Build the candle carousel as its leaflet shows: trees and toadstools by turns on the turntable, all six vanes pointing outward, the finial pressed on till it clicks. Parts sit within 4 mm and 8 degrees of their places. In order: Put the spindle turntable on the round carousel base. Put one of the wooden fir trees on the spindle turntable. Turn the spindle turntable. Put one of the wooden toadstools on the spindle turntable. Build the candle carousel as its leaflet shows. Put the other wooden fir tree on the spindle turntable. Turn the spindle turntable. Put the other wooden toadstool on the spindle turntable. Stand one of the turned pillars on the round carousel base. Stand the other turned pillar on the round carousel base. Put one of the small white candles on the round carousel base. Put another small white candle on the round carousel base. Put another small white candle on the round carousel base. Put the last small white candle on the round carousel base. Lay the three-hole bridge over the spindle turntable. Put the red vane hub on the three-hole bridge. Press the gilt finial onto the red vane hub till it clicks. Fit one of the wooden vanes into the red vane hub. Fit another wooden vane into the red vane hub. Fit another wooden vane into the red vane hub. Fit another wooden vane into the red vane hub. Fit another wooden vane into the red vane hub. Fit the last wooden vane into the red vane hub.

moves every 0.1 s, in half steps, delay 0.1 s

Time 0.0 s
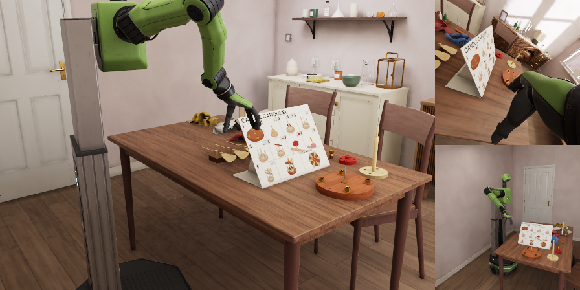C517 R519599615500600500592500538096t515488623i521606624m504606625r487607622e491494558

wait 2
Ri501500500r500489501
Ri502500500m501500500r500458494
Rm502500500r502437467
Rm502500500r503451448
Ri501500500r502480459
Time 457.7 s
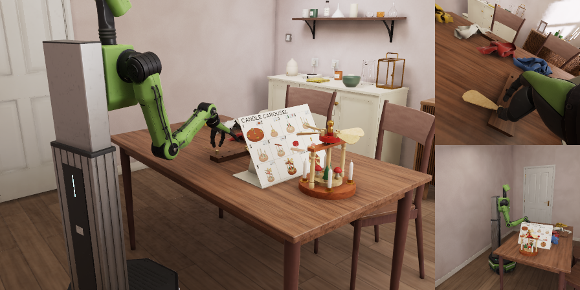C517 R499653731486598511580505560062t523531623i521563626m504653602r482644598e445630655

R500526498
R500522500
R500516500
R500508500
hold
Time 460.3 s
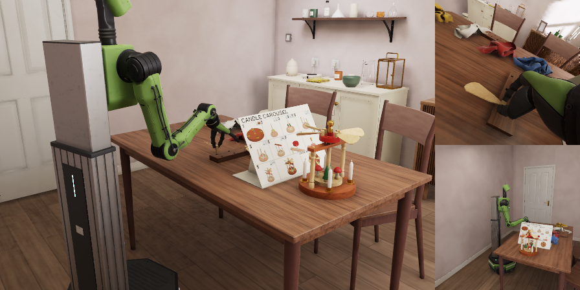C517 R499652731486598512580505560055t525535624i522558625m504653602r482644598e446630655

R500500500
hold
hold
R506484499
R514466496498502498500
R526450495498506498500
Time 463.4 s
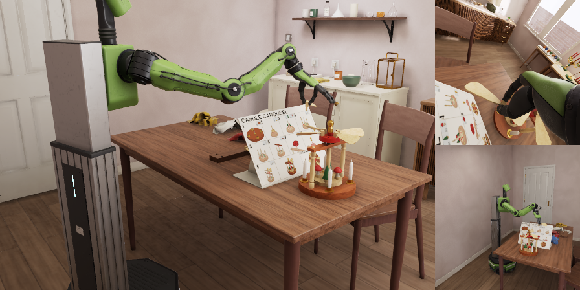C517 R595591678494600507594508468055t525535624i522558625m504653602r482644598e513573653

R553524412498506498500
R546524409498506500500
R538524410498504500500
R529526415498504498500
R520524427498502498500
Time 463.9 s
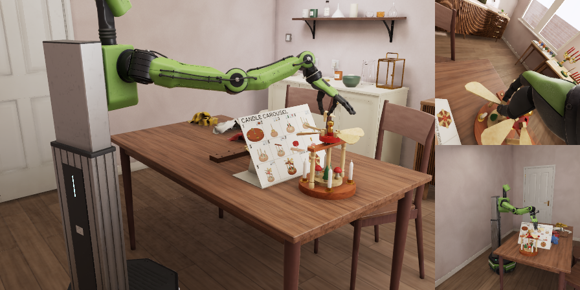C517 R608598654493600506593508463055t525535624i522558625m504653602r482644598e516563646

R512522440498502500500
R506518457498500500500
R503516473498500500500
R500510486498500500500
hold
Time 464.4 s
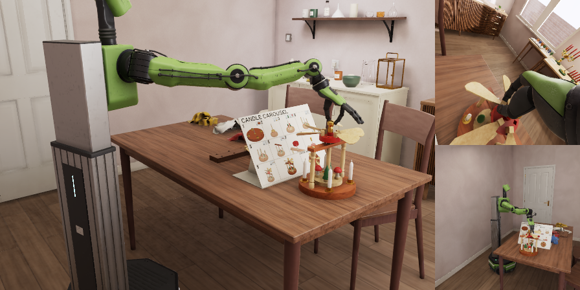C517 R610603642493600505592508462055t525535624i522558625m504653602r482644598e517558641

R500500500
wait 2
R500500500498500500500
R500502500496498499500
R500504502494496499500
R501506506494494499500
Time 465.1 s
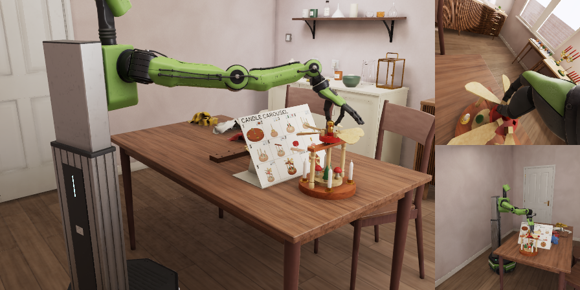C517 R610604641494600502593507463055t525535624i522558625m504653602r482644598e517560640

R501506506
R501508504
R500508502
R500508500
R500506498502504500500
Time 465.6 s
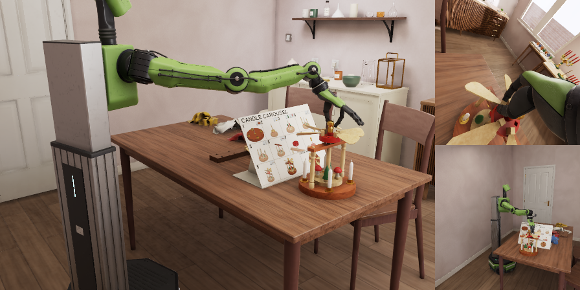C517 R610606642494600500593505465055t525535624i522558625m504653602r482644598e517561641

R501502496506512497500
R501500494507518495500
R501500494507520495500
R501502494507520495500
R499500494507520493500
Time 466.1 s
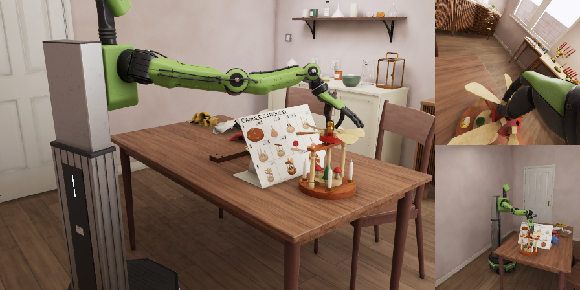C517 R611606641497600505589505455055t525535624i522558625m504653602r482644598e517563640

R499500494505520493500
R499500492505520493500
R499500492507520493500
R499502494507520493500
R497502496507520493500
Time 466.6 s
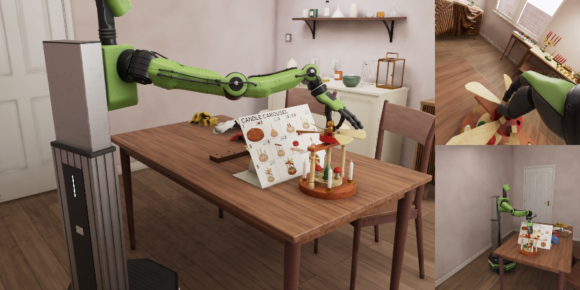C517 R611606639505599511579503439055t525535624i522558625m504653602r482644598e516566638

R497502494507520493500
R497500494505520491500
R495500495505520491500
R496504497505516493500
R498508498
